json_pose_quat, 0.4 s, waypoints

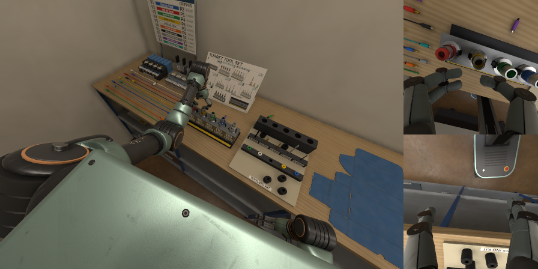R 227 -258 47, 1 0 -100, 1 100 0, 126, tips 0 -75 146, 12 74 147, -12 74 147. L 623 270 170, 3 4 -100, 7 -100 -4, 28, tips 0 24 130, 12 -22 131, -12 -22 131. Base. Head 24 57. Camera 117 29 737, 50 23 -84, 41 -91 0
{"right": {"position": [0.227, -0.258, 0.047], "rotation": [0.004, 0.003, 1.000, 0.000], "gripper": 0.126, "thumb": [0.000, -0.075, 0.146], "index": [0.012, 0.074, 0.147], "middle": [-0.012, 0.074, 0.147]}, "left": {"position": [0.623, 0.270, 0.170], "rotation": [0.019, -0.999, -0.036, -0.018], "gripper": 0.028, "thumb": [0.000, 0.024, 0.130], "index": [0.012, -0.022, 0.131], "middle": [-0.012, -0.022, 0.131]}, "base": [0.000, 0.000, 0.000], "head": [0.425, 0.989]}

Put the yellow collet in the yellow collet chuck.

{"right": {"position": [0.227, -0.256, 0.047], "rotation": [0.004, 0.003, 1.000, -0.001]}, "left": {"position": [0.624, 0.272, 0.169], "rotation": [0.018, -0.999, -0.036, -0.018], "thumb": [0.000, 0.023, 0.130], "index": [0.012, -0.021, 0.130]}, "base": [-0.003, -0.016, -0.053], "head": [0.423, 0.989]}
